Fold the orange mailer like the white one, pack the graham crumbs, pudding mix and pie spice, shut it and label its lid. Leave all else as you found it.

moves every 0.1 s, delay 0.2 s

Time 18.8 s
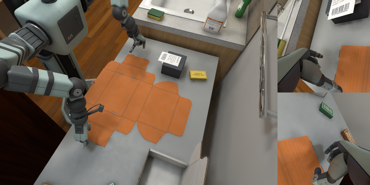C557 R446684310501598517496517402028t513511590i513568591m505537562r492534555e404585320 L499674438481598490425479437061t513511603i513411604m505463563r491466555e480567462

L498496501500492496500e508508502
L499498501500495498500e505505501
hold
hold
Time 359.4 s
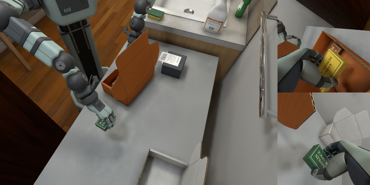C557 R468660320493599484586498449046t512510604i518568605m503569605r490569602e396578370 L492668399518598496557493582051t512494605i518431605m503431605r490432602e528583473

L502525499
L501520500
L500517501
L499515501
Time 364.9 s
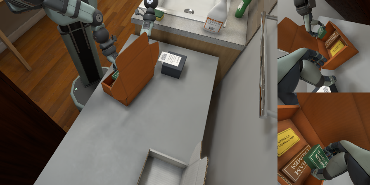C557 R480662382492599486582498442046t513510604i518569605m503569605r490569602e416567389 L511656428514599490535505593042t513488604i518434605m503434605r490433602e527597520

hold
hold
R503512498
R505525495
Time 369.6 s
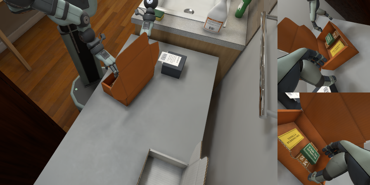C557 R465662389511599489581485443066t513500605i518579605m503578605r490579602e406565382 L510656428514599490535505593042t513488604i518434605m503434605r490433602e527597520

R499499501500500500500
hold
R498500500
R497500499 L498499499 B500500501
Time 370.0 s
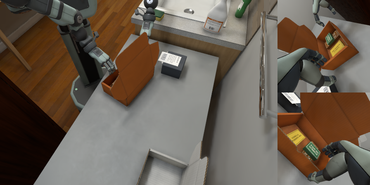C557 R463662391514598490580483443066t513500605i518579605m503578605r490579602e406565382 L510656428514599490535505593042t513488604i518434605m503434605r490433602e527597521

R497500498 L497499497 B499501502
R496500497500501500500 L497499495500501500500 B499501504
R495499497 L496499494 B499501506
R494499496500502500500 L495499493500502500500 B498502508
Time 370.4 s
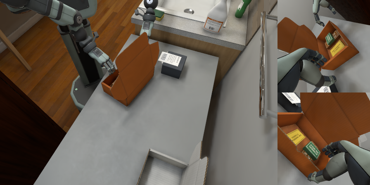C557 R462662390514599490580483443066t513500605i518579605m503578605r490579602e406565382 L510656427514599490535505593042t513488604i518434605m503434605r490433602e527595520

R492500493 L495499491 B497503509
R491499493500502500500 L494499489499502499500 B497503510
R490499492500503500500 L493499488500503499500 B497503512
R489499490500503500500 L492499486500503500500 B497503514
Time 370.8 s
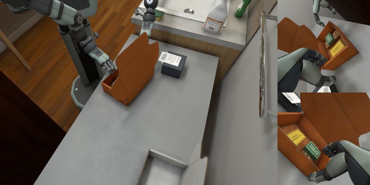C557 R462662391514599490580483443066t513500605i518579605m503578605r490579602e406564382 L510656427514598490535505593042t513488604i518434605m503434605r490433602e528592520

R488500489500503500500 L492499483500503500500 B497503515
R487500488500503500500 L491500482500503500500 B496504516
R486499488500504499500 L491499482500503500500 B495505517
R485499488500504499500 L490499481499504500500 B495505518
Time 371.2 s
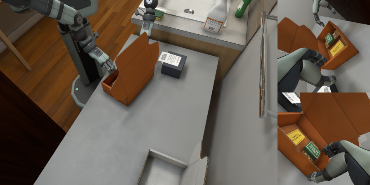C557 R462662390514599490580483443066t513500605i518579605m503578605r490579602e406564381 L510656427514598490535504593042t513488604i518434605m503434605r490433602e529586518

R484499487500504500500 L489499480499504500500e503494473 B495505520
R484499485500504500500 L489499478500504500500e503495472 B495505521
R484500484500504500500 L489499477500504500500 B495505521
R483500485500504500500 L489499477500505500500 B495505521
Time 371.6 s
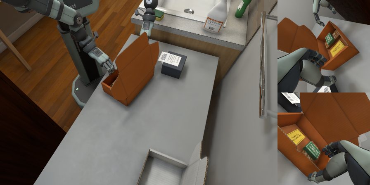C557 R462662390514598490580483443066t513500605i518579605m503578605r490579602e406564381 L510656427514598490535504593042t513488604i518434605m503434605r490433602e529583517

R482499485500505500500e481503490 L488499476500505500500 B494505522
R482499484500505500500 L488499475499505500500 B494506523
R482500484499505500500 L487499476499505500500 B494506524
R482499484499505500500 L488499475500505500500 B494506524
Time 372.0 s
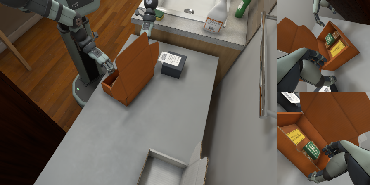C557 R462662390514599490580483442066t513500605i518579605m503578605r490579602e405565380 L510656427514599490536504593042t513488604i518434605m503434605r490433602e527581516

R482499483500505500500 L488500475500504500500 B494506524
R481500483500505500500 L487499474500505500500 B494506524
R482500484500505500500 L488499475500505499500 B494506524
R482499484500505500500 L488499476500504500500 B494506523
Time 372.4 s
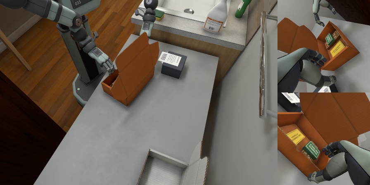C557 R462662390514598490580482442066t513500605i518579605m503578605r490579602e404565379 L510656427514599490536505593042t513488604i518434605m503434605r490433602e525579516

R482499484500504500500 L488499477499504500500e498504475 B494505523
R483499485500504500500 L489499477499505500500e498505476 B494505523
R483500484500505500500 L489500476500505500500e496503474 B494506522
R484500485500505500500 L489499477500504500500e495502475 B494506521
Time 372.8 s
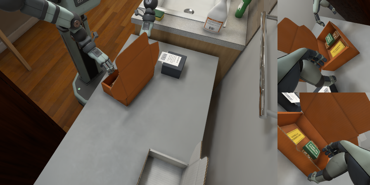C557 R461662390514598490580483443066t513500605i518579605m503578605r490579602e399567378 L510656427514599490536505593042t513488604i518434605m503434605r490433602e522579517

R485499487500504500500 L490499479500504500500 B495505521
R485499487500504500500 L490499481499504500500 B495504520
R486499487500504500500 L490499480499504500500 B495504519
R487499488500503500500 L491499481500504500500 B495505518
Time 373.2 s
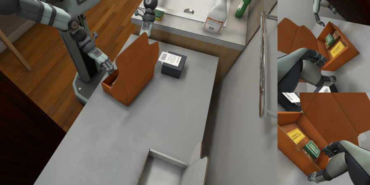C557 R461662390514598490580483442066t513500605i518579605m503578605r490579602e395570378 L510656427514599490536504593042t513488604i518434605m503434605r490433602e518580518

R487499489499503500500e477511495 L492499484500503500500 B496505517
R489500490499503500500 L493500486500503500500 B496504515
R490500491500503500500 L493500486500503500500 B497503514
R490499491500503500500 L493499487500502499500 B497503513
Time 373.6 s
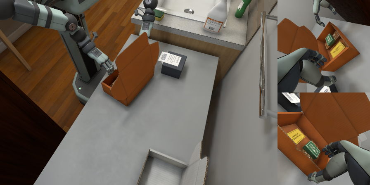C557 R461662390514598490580482443066t513500605i518579605m503578605r490579602e390575378 L509656427514599490536505593042t513488604i518434605m503434605r490433602e514580518

R491499493500502500500 L494499489499502499500 B497503511
R493499495500502500500 L496499492499502500500 B497502510
R494499496 L496499494500502500500 B498502508
R495499496500501500500 L497499494 B499502507
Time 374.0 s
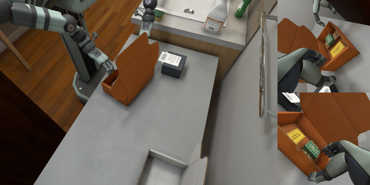C557 R461662390514598490580483442066t513500605i518579605m503578605r490579602e386578379 L509656427514598490536505593042t513488604i518434605m503434605r490433602e512581518

R496500497500501500500 L497500496500501500500 B499501505
R498499499 L498500498 B499501503
hold
hold
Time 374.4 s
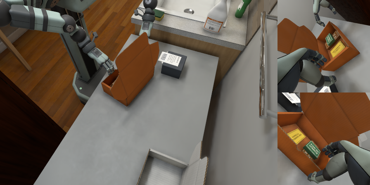C557 R461662390514598490580483443066t513500605i518579605m503578605r490579602e384580379 L509656426514598490536504593042t513488604i518434605m503434605r490433602e511581518

R499499501
hold
R499499501500501500500
hold
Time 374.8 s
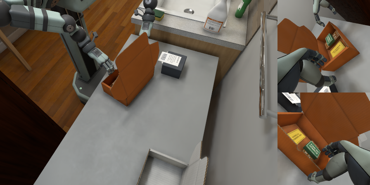C557 R461662390514598490580483443066t513500605i518579605m503578605r490579602e383580379 L509656427514598490536504593042t513488604i518434605m503434605r490433602e511581519

hold
Ri500499500 L500498502499499502500
Rt500504500i500496500m500496500r500497500 L502492505494494511500
Rt500507500i500492500m500493500r500493500 L505486508489488521500
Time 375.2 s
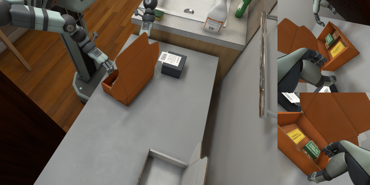C557 R461662390514598490580483442066t513500605i518579605m503578605r490579602e384579379 L509656427514598490536505593042t513488604i518434605m503434605r490433602e511581519

Rt500510500i500490500m500490500r500490500 L507484510486486525500
Rt500511500i500489500m500489500r500489500 L507486510486486525500
Rt500511500i500489500m500489500r500489500 L506487509486486525500
Rt500509500i500495500m500495500r500495500 L505486508486486526500
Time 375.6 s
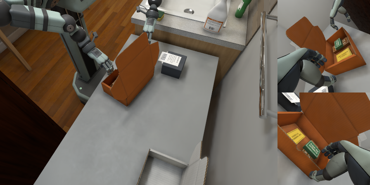C557 R461662390514598490580483442049t513508605i518570605m503570605r490570602e385579379 L511650429487595473514528595042t513488604i518434605m503434605r490433602e516591534

Rt500503500i500495500m500495500r500495500 L504486509486486526500
R500500501t500503500 L504487509486486526500
R501507501t500505499i500495499m500497499 L505488509486486526500e497535525
R503514500t499500500i500499500m500499500 L504488509486486525500
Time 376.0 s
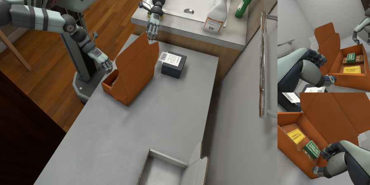C557 R461662390514599490580483442032t513517605i518561605m503561606r490562602e385580379 L512644431460576449478546586042t513488604i518434605m503434605r490433602e518604547

R504517500t499500500 L504488509486485525500
R504517501t500499500 L503487508486486525500
R504517501i500501500 L502488508486486525500
R504517500500499500500 L501488508486486526500
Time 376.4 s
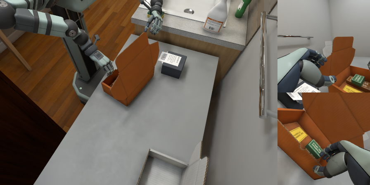C557 R463669390514599490580483442028t512518604i518559605m503560605r490560602e389583378 L514636435450540423438546564042t513488604i518434605m503434605r490433602e515617556

R504517500 L501488508486486526500
R504515501 L501488507486487523500
R502509501 L500493504491492514500
L499498502497497505500
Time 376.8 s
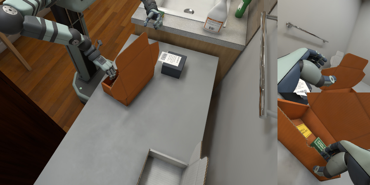C557 R465676390514599490580483443029t513518604i518560605m503560605r490560602e393587377 L515631437458508410415530543042t513488604i518434605m503434605r490433602e511627559

hold
L499499501
hold
hold
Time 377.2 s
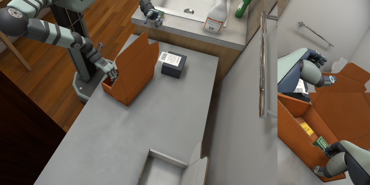C557 R465678390514599490580483443029t513518604i518560605m503560605r490560602e394588377 L516629437462500408410525537042t513488604i518434605m503434605r490433602e511629559

R500499501
R500499502
hold
hold
hold
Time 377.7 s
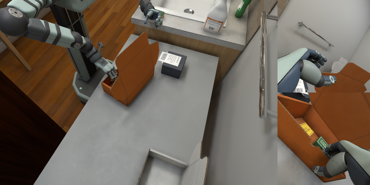C557 R466678390514599490580483443029t513518604i518560605m503560605r490560602e394587377 L516629437462500408410525537042t513488604i518434605m503434605r490433602e511629559

Rt500503500i500497500m500496500r500496500
Rt500504500i500495500m500494500r500494500
Rt500504500
Rt500504500i500495500m500494500r500494500
Rt500504500i500495500m500494500r500494500
Ri500495500m500494500r500494500
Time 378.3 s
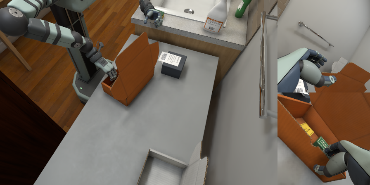C557 R466678390514599490580483443019t513523604i518555605m503553606r490554602e394587377 L516629437462500408410525537042t513488604i518434605m503434605r490433602e511629559

Rt500503500i500495500m500494499r500494500
Rt500504500i500495500m500494499r500494500
Rt500504500i500495500m500495500r500494500
Rt500504500i500495500m500501500
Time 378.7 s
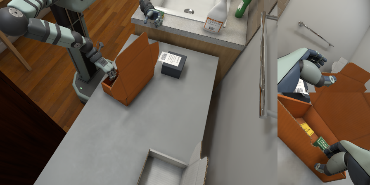C557 R466678390514599490580483443008t513527604i518549605m503546605r490547603e394587377 L516629437462500408410525537042t513488604i518434605m503434605r490433602e511629559

Rt500504500i500494500m500501500r500499499
Rt500504500m500502500
Rt500505500
Rt500506498i499495498m500498499r500498499
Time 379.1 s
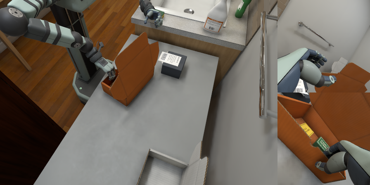C557 R466678390514599490580483443002t513530604i518544606m503546605r490544603e394587377 L516629437462500408410525537042t513488604i518434605m503434605r490433602e511629559

Rt501516493i499488495m500494497r500497499
Rt503526486i498482491m501491496r501495498
Rt504527485i498482490
Rt503527486i497481491m501493497
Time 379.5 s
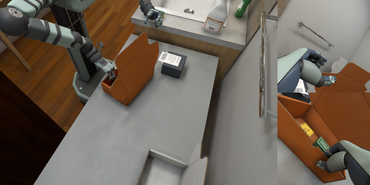C557 R466678390514599490580483443000t513533604i519543606m503544604r489544602e394587377 L516629437462500408410525537042t513488604i518434605m503434605r490433602e511629559

L499500499500502501500
Rm500493496 L497500496500505503500
L495501493499507506500
L493502490500510508500
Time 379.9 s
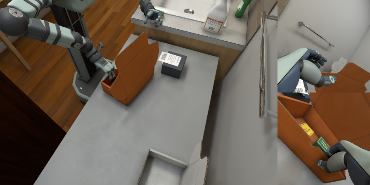C557 R466678390514599490580483443000t513533604i517542606m504543604r490544602e394587377 L515629436459499409411523540042t513488604i518434605m503434605r490433602e511628558

R499499500499500500500 L492503487501513510500
L491504486502515513500e506492483
L490506484504517516500e507488479
L491507484507518518500e506487478
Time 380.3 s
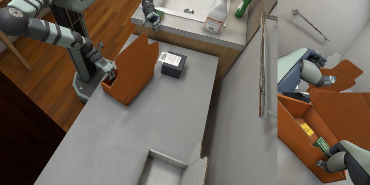C557 R466678390514599490580483443000t513533604i517542606m504543604r490544602e394587377 L511631431443492418418509557042t513488604i518434605m503434605r490433602e513626553

L492508485510519521500e506484476
L494509486514519523500e505483475
L497508487518518524500e504482474
L499507490522516524500e503479473
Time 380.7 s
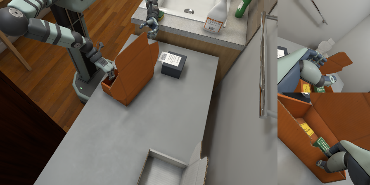C557 R466678390514599490580483443000t513533604i517542606m504543604r490544602e394587377 L508634425427483433436481575042t513488604i518434605m503434605r490433602e515620542

L502505492525514525500e501478474
L505502494528511525500e499478475
L507500496530507524500e498476475
L510497498531504523500e497475474
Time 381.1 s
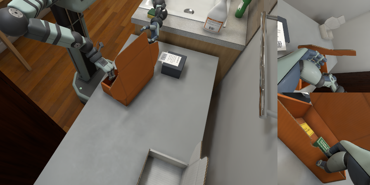C557 R466678390514599490580483443000t513533604i517542606m504543604r490544602e394587377 L509637420421475444474431568042t513488604i518434605m503434605r489433602e516611531

L511493500532502521500
L512490502531499520500
Rt504528486 L511487503529496518500
L510485504527495515500
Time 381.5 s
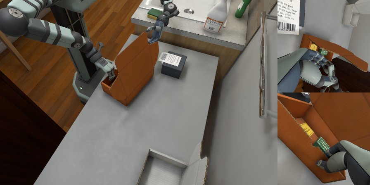C557 R466678390514599490580483443000t513533604i517542606m504543604r490544602e394588377 L513635419426478436501405532042t513488604i518434605m503434605r489433602e514600521

L509484505525495513500
L507485505522494511500e492483486
L505486505517494509500
L504487505513495507500
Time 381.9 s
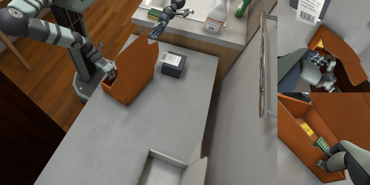C557 R466678390514599490580483443000t513533604i517542606m504543604r490544602e394587377 L518630420436490424522403494042t513488604i518434605m503434605r489433602e511592515

L502490504510496505500
L501495503506498503500
L500497502
hold
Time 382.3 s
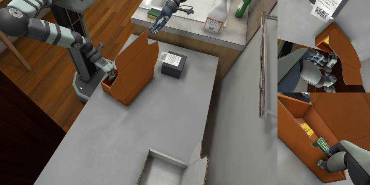C557 R466678390514599490580483443000t513533604i517542606m504543604r490544602e394587377 L521625421442500419532408477042t513488604i518434605m503434605r489433602e510588512

hold
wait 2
L498499503
L498499504
hold
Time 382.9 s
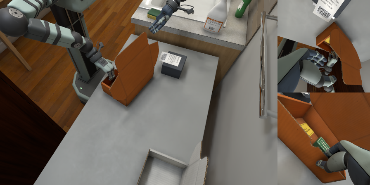C557 R466678390514599490580483443000t513533604i517542606m504543604r490544602e394587377 L521625421442500419533409477042t513488604i518434605m503434605r489433602e510588512

hold
L499500502
hold
L497499499
L491498490
L485498483
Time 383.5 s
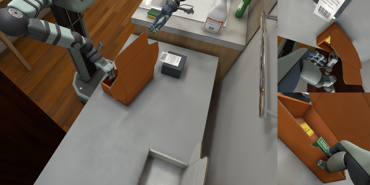C557 R466678390514599490580483443000t513533604i517542606m504543604r490544602e394587377 L520625420442500419533408477042t513488604i518434605m503434605r489433602e510588512

L484498481
Rt505528485m500494497r500497499 L484498481
L484499481
L483499481
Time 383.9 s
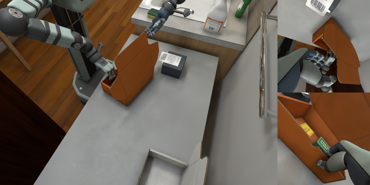C557 R466678390514599490580483443000t513533604i517542606m504543604r490544602e394587377 L513625411442500419533408477042t513488604i518434605m503434605r489433602e506589506

L484499481
L487499485
L492499493
hold
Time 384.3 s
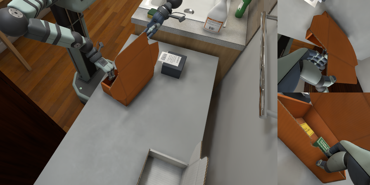C557 R466678390514599490580483443000t513533604i517542606m503543604r489544602e394587377 L508625403442500419533409476042t513488604i518434605m503434605r489433602e501591498

hold
hold
hold
L500501502494501491500t500497500i500503500m500503500r500503500
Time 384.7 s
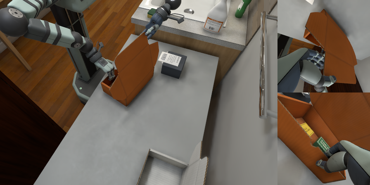C557 R466678390514599490580483443000t513533604i517542606m503543604r489544602e394587377 L507625403442500419533408477042t513488604i518434605m503434605r489433602e501591498

L500503501487500481500i500501500m500501500r500505500
L499502503484500479500t501487498i500507499m500504499r500504500
L497502504484500479500t500498500i500502500m500502500
L495503504485500479500t500494500i500504500m500503500
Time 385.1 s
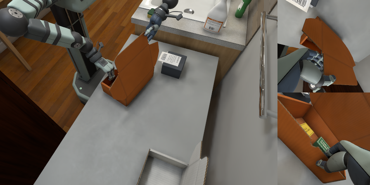C557 R465678390514599490580483443000t513533604i517542606m503543605r489544602e394587377 L507626403441500419512401492035t513484604i518436605m503436605r490437602e506587505

L494503505485500478500t500488498i500507499m500504499
L494504505485499478500t499485497i500509499m500505499
L495505505484499478500t498489498i501507499m500503500
L496507505484500479500t496496499i501505499r500507500
